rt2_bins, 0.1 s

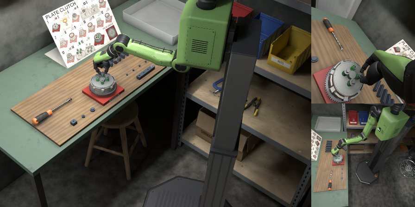R 526 -212 975, 0 -10 -99, 100 -1 0, 3, tips 9 34 125, 19 59 125, 7 44 76, -10 41 68. Base. Camera -66 1321 2317, 15 -71 -69, -97 -24 4

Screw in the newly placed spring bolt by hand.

0 128 128 128 128 128 128 255 128 128 128 128 128 128 128 128 128 128 128 128 128 128 128
